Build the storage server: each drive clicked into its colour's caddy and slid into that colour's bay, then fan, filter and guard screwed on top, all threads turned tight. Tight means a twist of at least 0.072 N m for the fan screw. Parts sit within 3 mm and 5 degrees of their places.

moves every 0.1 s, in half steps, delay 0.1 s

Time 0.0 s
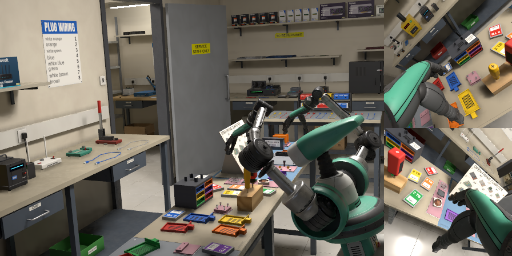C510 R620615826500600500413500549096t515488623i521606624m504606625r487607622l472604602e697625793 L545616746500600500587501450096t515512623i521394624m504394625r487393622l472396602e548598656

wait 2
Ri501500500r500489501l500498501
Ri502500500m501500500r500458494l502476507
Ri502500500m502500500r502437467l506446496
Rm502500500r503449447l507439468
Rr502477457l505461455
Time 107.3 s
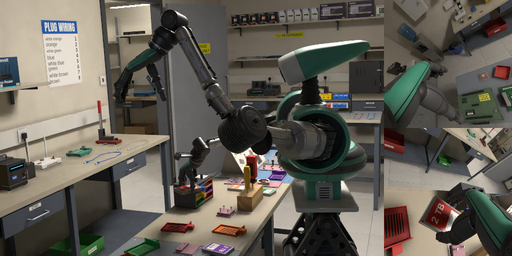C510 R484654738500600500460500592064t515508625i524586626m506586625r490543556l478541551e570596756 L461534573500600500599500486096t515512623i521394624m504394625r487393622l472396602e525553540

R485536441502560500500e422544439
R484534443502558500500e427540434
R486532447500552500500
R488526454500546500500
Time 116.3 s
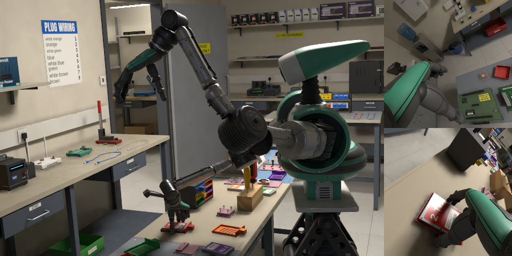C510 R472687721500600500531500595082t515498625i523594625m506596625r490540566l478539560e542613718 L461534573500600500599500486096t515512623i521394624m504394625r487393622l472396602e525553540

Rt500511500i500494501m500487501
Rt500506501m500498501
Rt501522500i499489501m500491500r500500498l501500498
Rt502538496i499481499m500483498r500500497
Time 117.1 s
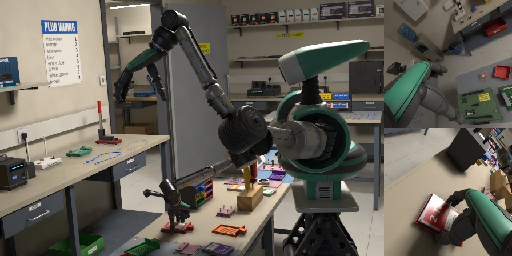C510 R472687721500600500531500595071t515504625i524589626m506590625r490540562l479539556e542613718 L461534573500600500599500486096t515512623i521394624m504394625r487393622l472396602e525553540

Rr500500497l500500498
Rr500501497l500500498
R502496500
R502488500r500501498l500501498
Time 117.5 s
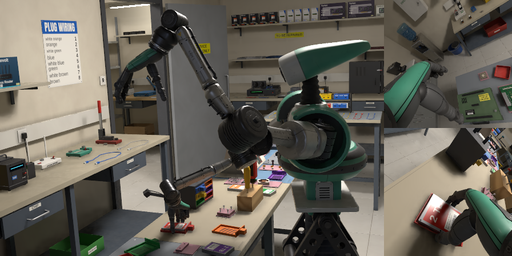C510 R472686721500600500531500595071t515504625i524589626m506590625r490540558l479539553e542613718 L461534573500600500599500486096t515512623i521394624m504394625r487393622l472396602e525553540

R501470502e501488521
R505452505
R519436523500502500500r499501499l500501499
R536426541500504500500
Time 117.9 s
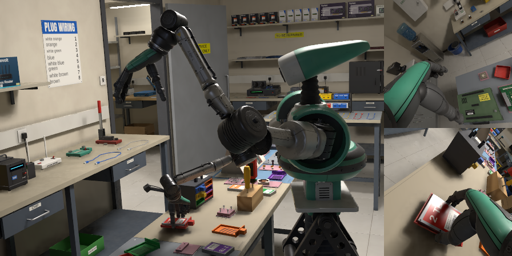C510 R473678723500600500531500595071t515504625i524589626m506590625r490541557l479540552e544611725 L461534573500600500599500486096t515512623i521394624m504394625r487393622l472396602e525553540

R550418559500506500500
R558414569500506500500r500501499l500501499
R564418578500506500500e561466584
R569428584500508500500e563452582
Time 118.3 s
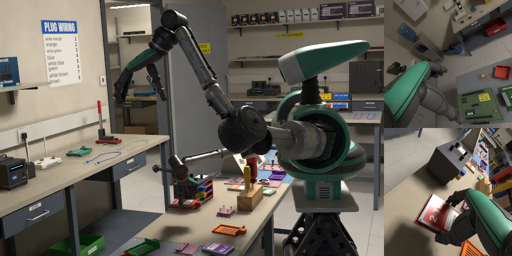C510 R485661737499600500535500594071t515504625i524589626m506590625r490542556l478542551e555606742 L461534573500600500599500486096t515512623i521394624m504394625r487393622l472396602e525553540

R576446589500508500500e572448578
R581462595500508498500
R584482598500508498500
R582492599500508500500
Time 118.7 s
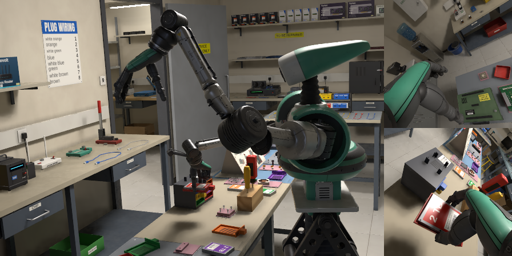C510 R501653756499600501540500592071t515504625i524589626m506590625r490542556l478542551e572596757 L461534573500600500599500486096t515512623i521394624m504394625r487393622l472396602e525553540

R584496600500506500500
R582496597500506500500
R576496589500506500500
R569496582500506498500
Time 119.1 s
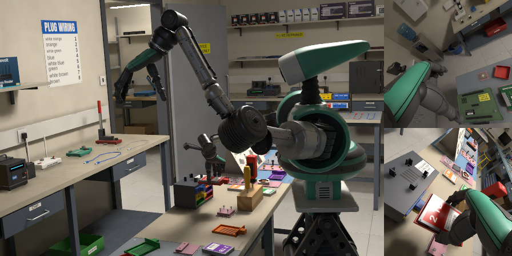C510 R518653777499600500544500590071t515504625i524589626m506590625r490542556l478542551e589586764 L461534573500600500599500486096t515512623i521394624m504394625r487393622l472396602e525553540

R558496569500506498500
R548498558500504500500
R539498546
R529496533500502500500
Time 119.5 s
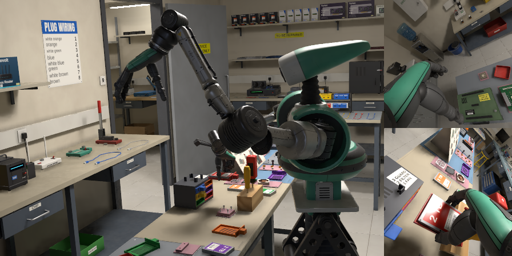C510 R528653789499600500547501588071t515504625i524589626m506590625r490542556l478542551e598578766 L461534573500600500599500486096t515512623i521394624m504394625r487393622l472396602e525553540

R516496518
hold
hold
hold
hold
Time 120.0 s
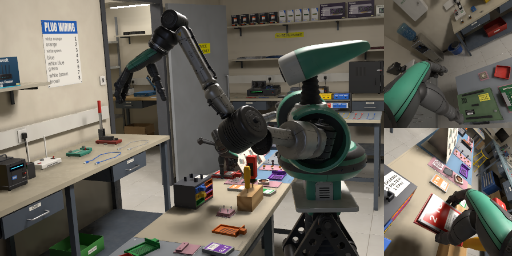C510 R530653792499600500547500588071t515504625i524589626m506590625r490542556l478542551e599577766 L461534573500600500599500486096t515512623i521394624m504394625r487393622l472396602e525553540

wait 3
R496514501
R493532503500502498500
R491546504499502498500
R490550506497500497500
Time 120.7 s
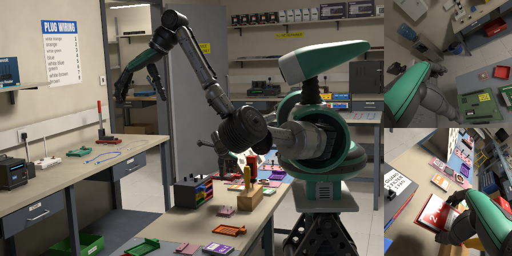C510 R529657792500600500548500588071t515504625i524589626m506590625r490542556l478542551e597581766 L461534573500600500599500486096t515512623i521394624m504394625r487393622l472396602e525553540

R490550506497500497500
R490550506499500498500
R489550504499500498500
R491550504499502498500
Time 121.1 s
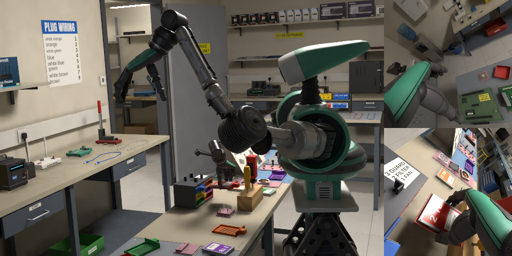C510 R527669793502600497548501588071t515504625i524589626m506590625r490542556l478542551e592588764 L461534573500600500599500486096t515512623i521394624m504394625r487393622l472396602e525553540

R488546506499502498500e474530490
R488540507e471524491
R484526509500500498500
R486514509
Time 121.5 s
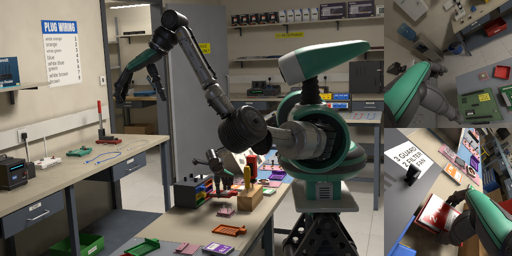C510 R525678795504600496549501587071t515504625i524589626m506590625r490542556l478542551e586594762 L461534573500600500599500486096t515512623i521394624m504394625r487393622l472396602e525553540

R491504504
hold
R500496500
hold
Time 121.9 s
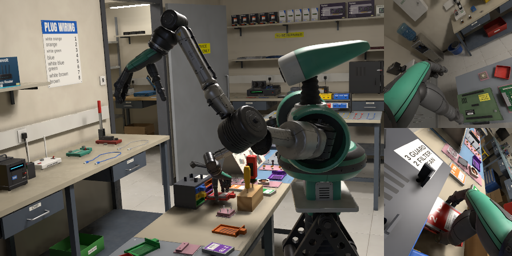C510 R523680796504600496549501587071t515504625i524589626m506590625r490542556l478542551e585595761 L461534573500600500599500486096t515512623i521394624m504394625r487393622l472396602e525553541

R500498500
hold
R498498501
R495498503
R491498504500500502500
R490498506
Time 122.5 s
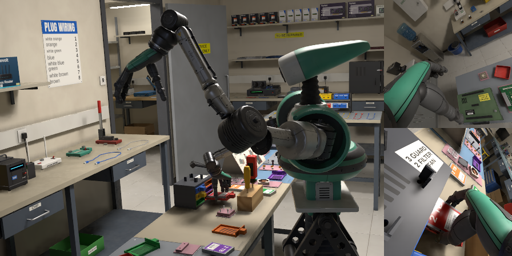C510 R522680796504600496549501587071t515504625i524589626m506590625r490542556l478542551e584596761 L461534573500600500599500486096t515512623i521394624m504394625r487393622l472396602e525553540

R490500506501500502500
R490500506501500502500
R491498504501500502500
R491498504
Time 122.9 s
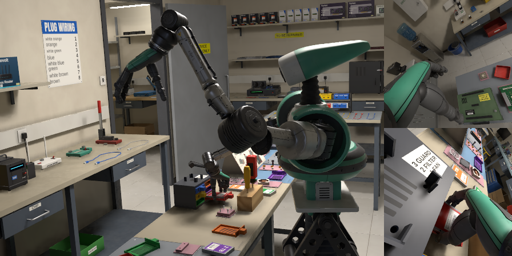C510 R520680798503600497549502587071t515504625i524589626m506590625r490542556l478542551e582596760 L461534573500600500599500486096t515512623i521394624m504394625r487393622l472396602e525553540

R491498504
R490498506
R490498506
R490498506501500502500
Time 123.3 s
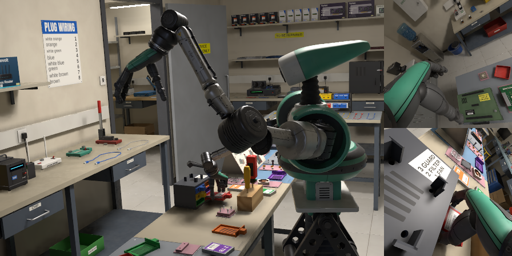C510 R518681799502600497549501587071t515504625i524589626m506590625r490542556l478542551e580598759 L461534573500600500599500486096t515512623i521394624m504394625r487393622l472396602e525553540

R489498504
R489498504
R490498506
R490498506
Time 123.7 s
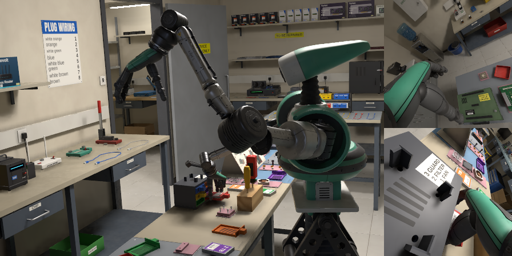C510 R515681800501600498549501587071t515504625i524589626m506590625r490542556l478542551e578598758 L461534573500600500599500486096t515512623i521394624m504394625r487393622l472396602e525553541

R493498504
hold
hold
hold
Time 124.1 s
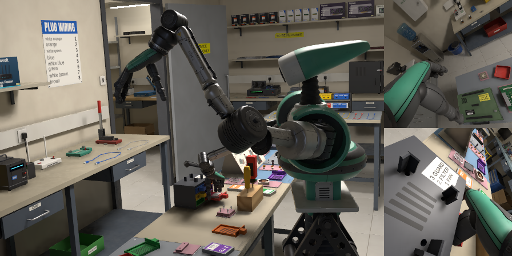C510 R514681801501600498549501587071t515504625i524589626m506590625r490542556l478542551e577599758 L461534573500600500599500486096t515512623i521394624m504394625r487393622l472396602e525553540

R500498498t501522499i499488500m500490499
Rt500501500i500500501m500499500
Rt500499500i500501500m500501500
Rt500499500i500501500m500501500
R500498500t500499500i500501500m500502500
Rt500498500i500502500m500503500
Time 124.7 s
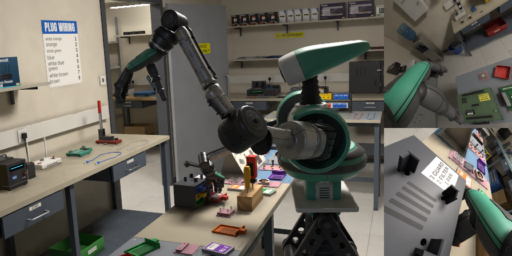C510 R514681800501600498549501587075t515502625i524592626m506592625r490542556l478542551e577599758 L461534573500600500599500486096t515512623i521394624m504394625r487393622l472396602e525553540

R500492500i500502500
R500480500t500498500i500501500r500499502l500499502
R506468491498500501500t500499500r500499504l500499503
R518466475495500503500l501498506
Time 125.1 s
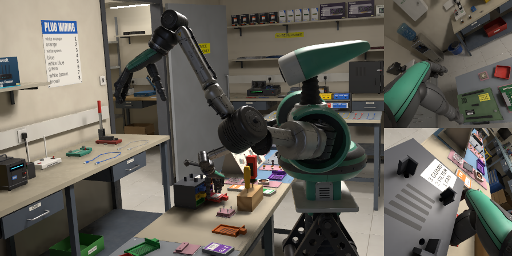C510 R514678800501600498549502587080t515499625i524594626m506594625r490542557l478541552e579597759 L461534573500600500599500486096t515512623i521394624m504394625r487393622l472396602e525553540

R532472458491500502500r500499506l501499504
R545484441487500503500i500501500
R551492430485500505500r500499505l500500502
R554496428485500505500r500500502
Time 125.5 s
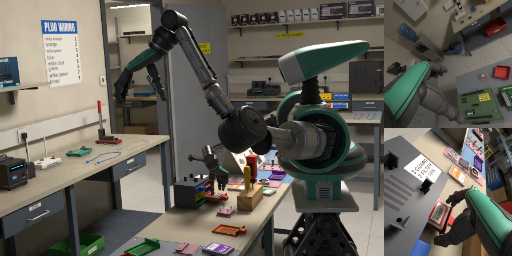C510 R521673790498600491549509587081t515499625i524594626m506594625r490540563l478540556e590590764 L461534573500600500599500486096t515512623i521394624m504394625r487393622l472396602e525553541

R545510439487500503500r500500502l500500502
R530530458489500502500
R511540478496500501500
R493534496501500502500l501500501
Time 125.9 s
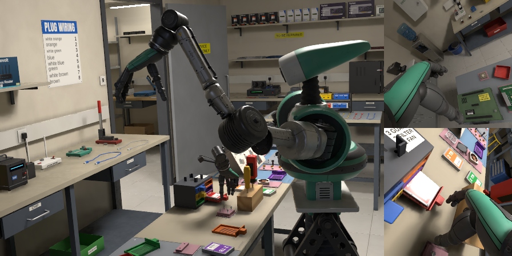C510 R529676779496599483548516586081t515499625i524594626m506594625r490540566l478540559e595587765 L461534573500600500599500486096t515512623i521394624m504394625r487393622l472396602e525553540

R484520507507500504500
R484504509507500504500
R479494510509500504500l500499501
R470494514511498505500i502500499
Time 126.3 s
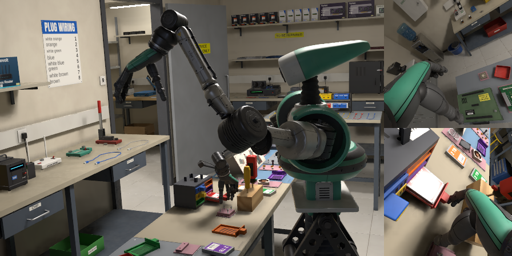C510 R527680780494599488548514586081t515499625i522595626m506594625r490540566l479540559e593590764 L461534573500600500599500486096t515512623i521394624m504394625r487393622l472396602e525553541

R463500518515500508500
R456504523517500508500i501500499
R456506523517500508500i501500500
R461506520515500508500e474520490
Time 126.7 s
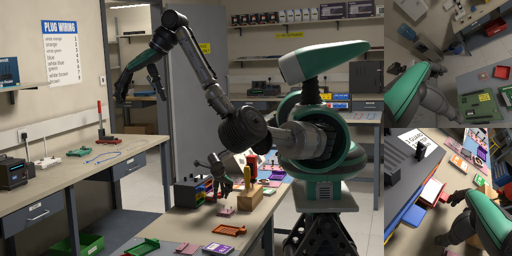C510 R518680784489599498548507588081t515499625i523594625m506594625r490540566l479539560e588595762 L461534573500600500599500486096t515512623i521394624m504394625r487393622l472396602e525553540

R470504516513502507500e477512493
R477504511509502504500
R486502507505500503500
hold
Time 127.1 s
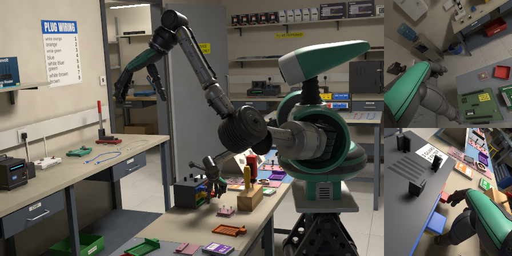C510 R512681788485599506549502587081t515499625i524594625m506594625r490540566l479539560e584597760 L461534573500600500599500486096t515512623i521394624m504394625r487393622l472396602e525553541

hold
hold
R512490484500494500500t500501500
R522478468500486500500i501499501
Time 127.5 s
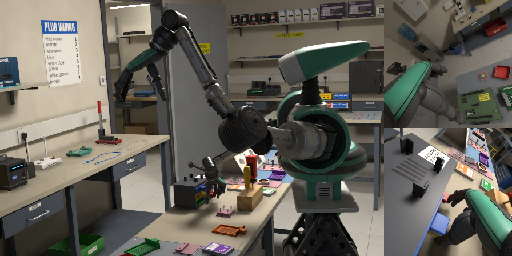C510 R512680787484599506547502588080t515499625i524594625m506594625r490540566l479539560e585596761 L461534573500600500599500486096t515512623i521394624m504394625r487393622l472396602e525553541

R518466449500470498500
R508458432501454496500i499500500
R498450419499442496500
R496446413499438496500
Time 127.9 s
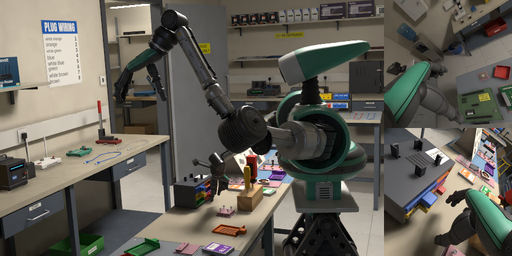C510 R515672773485599502519501598079t515500625i524594625m506594625r490540566l479539560e593588764 L461534573500600500599500486096t515512623i521394624m504394625r487393622l472396602e525553541

R492448410499436496500
R492452410499434496500
R491458407501434496500
R489464405501434496500
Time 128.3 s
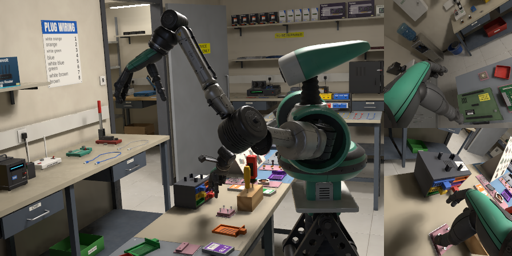C510 R513661754488599496472500596080t515500625i523594625m506594625r490540566l479539560e598581766 L461534573500600500599500486096t515512623i521394624m504394625r487393622l472396602e525553541

R486474402501434496500
R484482402501436496500
R480490399501436496500
R478496398502434499500
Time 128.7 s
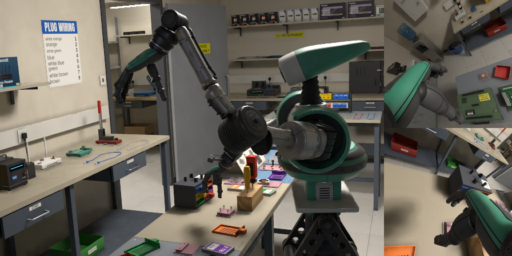C510 R510657733494600493431501572080t515500625i523594625m506594625r490540566l479539560e597581766 L461534573500600500599500486096t515512623i521394624m504394625r487393622l472396602e525553541

R481500397502434499500
R485500396502434499500
R487500396502436499500e469526493
R490500395502436499500
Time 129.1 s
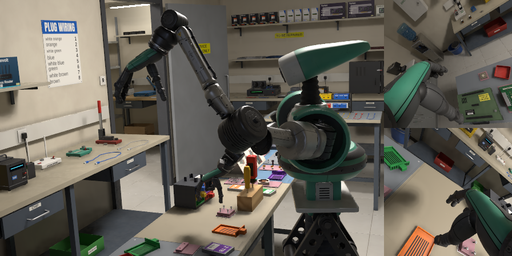C510 R507657711498600494405500532080t515500625i523594625m506594625r490540566l479539560e592588764 L461534573500600500599500486096t515512623i521394624m504394625r487393622l472396602e525553541

R494500394502434499500
R500502395504434501500
R504500396504434501500
R506500397502436500500
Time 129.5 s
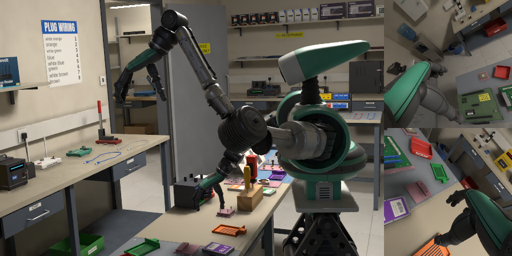C510 R507657689501600497401500484080t515500625i523594625m506594625r490540566l479539560e584595761 L461534573500600500599500486096t515512623i521394624m504394625r487393622l472396602e525553540

R507504399502436500500
R507510407502436500500
R506520423501440502500
R503528441501446502500e460512478
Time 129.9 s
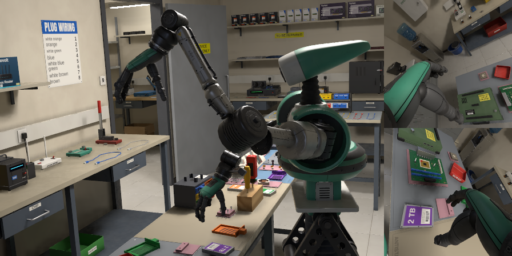C510 R509659670501600499418500442080t515500625i523594625m506594625r490540566l479539560e574601756 L461534573500600500599500486096t515512623i521394624m504394625r487393622l472396602e525553540

R503536462501454502500
R501540480501460502500
R502540492502470500500
R500534498500478500500
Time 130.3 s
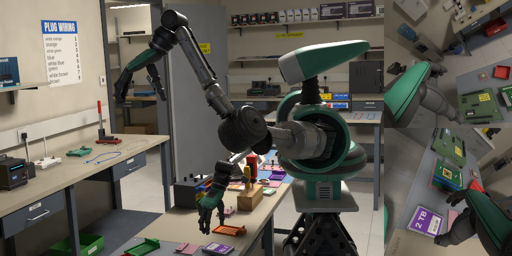C510 R509667664500600500439500421080t515500625i523594625m506594625r490540566l479539560e569603753 L461534573500600500599500486096t515512623i521394624m504394625r487393622l472396602e525553540

R501520502500488500500
hold
hold
hold
R507516497
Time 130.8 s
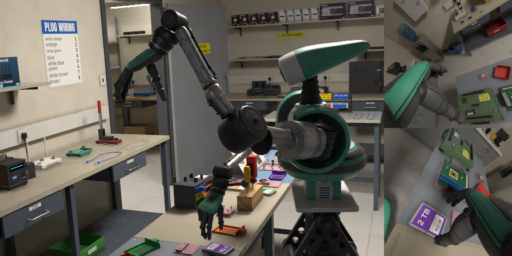C510 R509670664500600500443500418080t515500625i523594625m506594625r490540566l479539560e568603752 L461534573500600500599500486096t515512623i521394624m504394625r487393622l472396602e525553540

R512534494
R515546495
R513548497
R509546498
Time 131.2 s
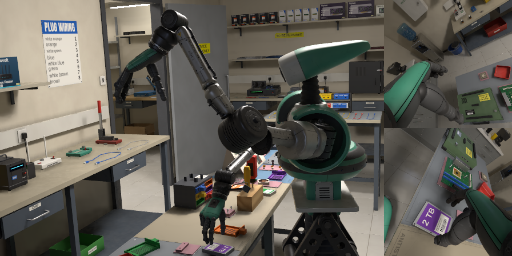C510 R511677663500600500443500418080t515500625i523594625m506594625r490540566l479539560e570607751 L461534573500600500599500486096t515512623i521394624m504394625r487393622l472396602e525553540

R504538499
R502528500
R502522500
R500512500
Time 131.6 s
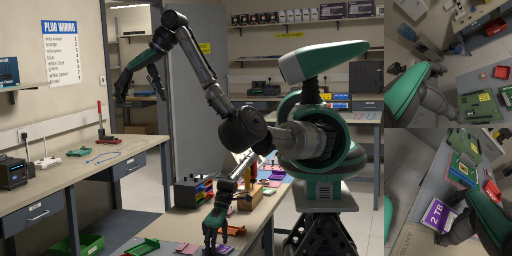C510 R512685663500600500443500418080t515500625i523594625m506594625r490540566l479539560e570609749 L461534573500600500599500486096t515512623i521394624m504394625r487393622l472396602e525553540

hold
hold
hold
Rt500504500i500494500m500494500
Rt500510500i500488500m500489500
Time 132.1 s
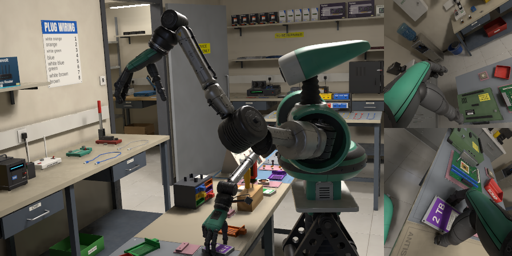C510 R512686663500600500443500418078t515501625i523593625m506593625r490540566l479539560e570610749 L461534573500600500599500486096t515512623i521394624m504394625r487393622l472396602e525553540

Rt500511500i500488500m500488500
Rt500510500i500501500m500501500
Rt500513500i500495500m500496499r500500499l500500499
Rt501528497i499487499m500488498r500500497l501500497
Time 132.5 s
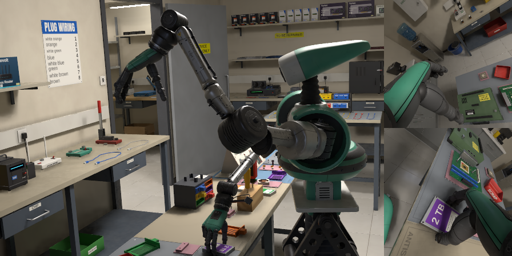C510 R512686663500600500443500418067t515507625i524588625m506589625r490540566l478539560e570610749 L461534573500600500599500486096t515512623i521394624m504394625r487393622l472396602e525553540

Rt502537493i499478498m500479496
Rt503537493r500500497l501501497
Rt503539492i498477498m499478496r500500497l501501497
hold
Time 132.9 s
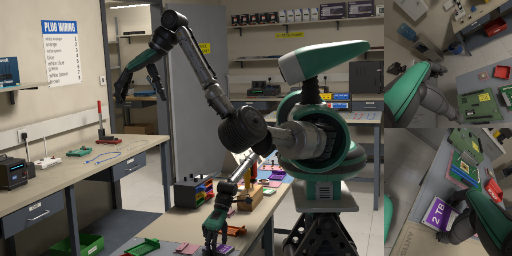C510 R512686663500600500443500418064t515508625i524587625m507587625r490540562l479540556e570610749 L461534573500600500599500486096t515512623i521394624m504394625r487393622l472396602e525553540

Rr500500497l500500498
hold
R500496500r500501497l500500498
R500490500
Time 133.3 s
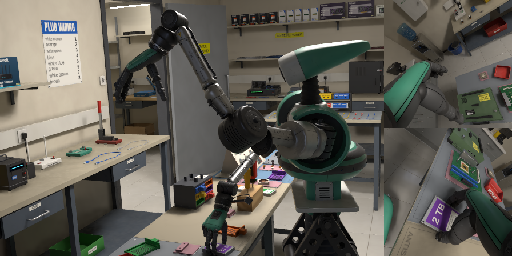C510 R512686663500600501443500418064t515507625i523586625m506586625r490540559l479540554e570610749 L461534573500600500599500486096t515512623i521394624m504394625r487393622l472396602e525553540

R500478500
R501462502t503540491r499501498l500501498
R501446515
R496432534
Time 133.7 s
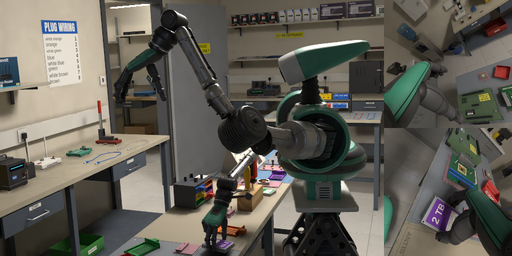C510 R512679664500600500443500418064t515507625i523586625m506586625r490541557l478541551e571606752 L461534573500600500599500486096t515512623i521394624m504394625r487393622l472396602e525553540

R494422554m500480496r500502499l500501499
R494414570
R494408579498500500500
R494404581
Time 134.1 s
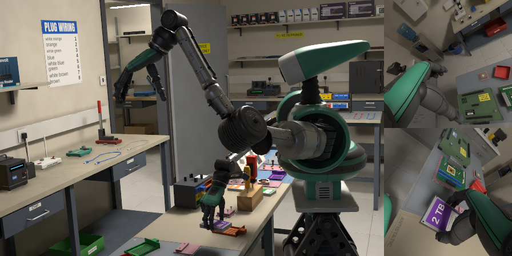C510 R511661678500600500443500418064t516507625i523586625m506586625r490543556l478542551e578594760 L461534573500600500599500486096t515512623i521394624m504394625r487393622l472396602e525553540

R493410585500504500500
R493418591500508500500
R491430601500514498500
R491446611500520498500
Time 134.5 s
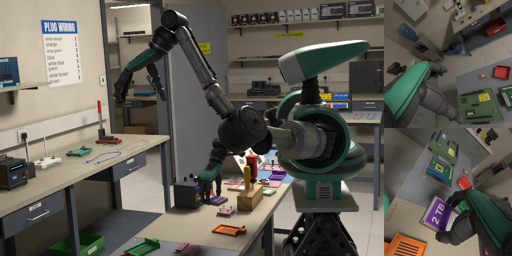C510 R509644697500600500439500421064t516507625i523586625m506586625r490543556l478542551e590581765 L461534573500600500599500486096t515512623i521394624m504394625r487393622l472396602e525553540

R489464617500526500500
R490480621500532500500
R490492623500536500500
R490498623500538498500
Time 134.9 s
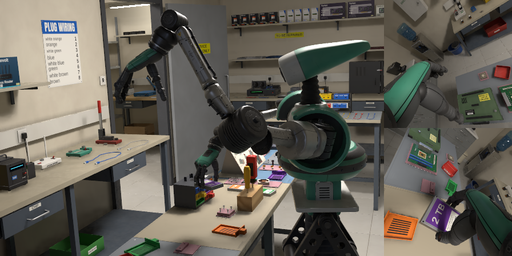C510 R507639722500600500423499436064t516507625i523586625m506586625r490543556l478542551e601573766 L461534573500600500599500486096t515512623i521394624m504394625r487393622l472396602e525553540

R490498623500538500500
R490498623500538500500
R491498619502536500500
R492498613502534500500
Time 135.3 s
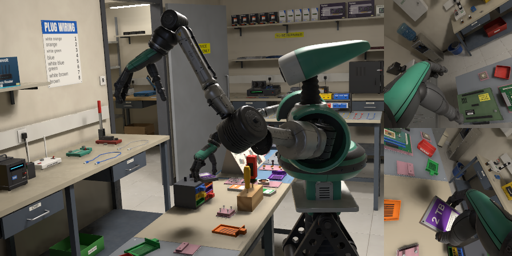C510 R504640748500600499408500460064t516507625i523586625m506586625r490543556l478542551e606570766 L461534573500600500599500486096t515512623i521394624m504394625r487393622l472396602e525553540

R491498603500532500500
R491498590500528500500
R493498572502524500500t501540492i499478498
R497498559502520500500
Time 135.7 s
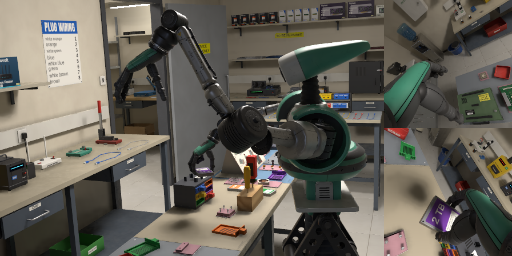C510 R502640767500600499402500480064t515507625i523586625m506586625r490543556l478542551e606569766 L461534573500600500599500486096t515512623i521394624m504394625r487393622l472396602e525553540

R497498538502512500500
R500498518
R501498504500502500500
hold
